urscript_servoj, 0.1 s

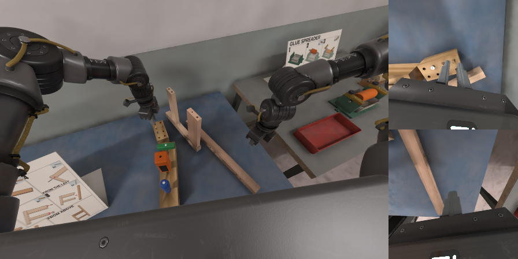R joints 107 44 -127 137 -64 -9 -34, 368 -297 135, 0 -1 -100, 52 -85 1, 0. L joints 98 10 -126 79 -57 14 55, 582 140 93, 0 0 -100, 96 -28 0, 18. Torso joints 732. Base. Camera 121 -9 656, 55 -8 -83, -14 -99 0
servoj([1.8716, 0.7641, -2.2127, 2.3863, -1.1205, -0.1526, -0.6011]) # right
rq_move(255) # right
servoj([1.7082, 0.1677, -2.1954, 1.3841, -1.0020, 0.2413, 0.9622]) # left
rq_move(214) # left
set_torso([0.732])
set_base([0.000, 0.000, 0.0000])

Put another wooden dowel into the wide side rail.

servoj([1.8716, 0.7631, -2.2126, 2.3860, -1.1205, -0.1525, -0.6002]) # right
servoj([1.6780, 0.1606, -2.2023, 1.3617, -0.9879, 0.2257, 0.9533]) # left
set_base([0.000, 0.000, -0.0003])
